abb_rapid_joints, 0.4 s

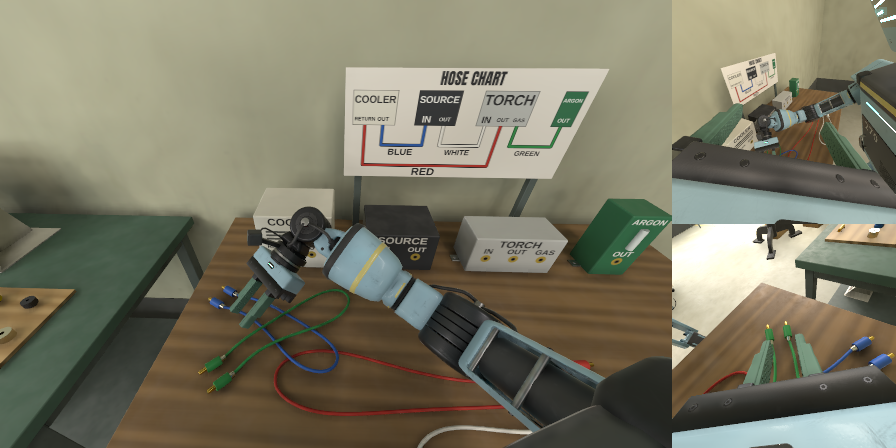R joints 71 8 -43 68 -89 88 -71, 510 41 949, -31 76 -57, 92 38 0, 32. L joints 79 50 -11 111 -54 72 -37, 411 200 1340, 12 -98 -16, -96 -7 -28, 110. Torso joints 464. Base. Head -19 37. Camera 160 -27 1396, 76 -25 -60, -32 -95 0
T_ROB_R: MoveAbsJ [71.1,8.2,-42.6,67.7,-88.7,87.6,-70.8], vmax, fine, tool0;
T_ROB_R: g_MoveTo 32.1;
T_ROB_L: MoveAbsJ [78.6,50.3,-11.1,111.3,-53.6,72.4,-37.1], vmax, fine, tool0;
T_ROB_L: g_MoveTo 110.0;
Set_torso [463.6];
Set_base [0.0,0.0,0.0];
Set_head [-18.5,37.0];

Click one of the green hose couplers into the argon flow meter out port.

T_ROB_R: MoveAbsJ [70.5,6.7,-43.9,64.8,-89.9,85.8,-73.3], vmax, fine, tool0;
T_ROB_L: MoveAbsJ [78.5,50.4,-11.1,111.3,-53.6,72.4,-37.2], vmax, fine, tool0;
Set_base [-0.1,0.2,0.0];
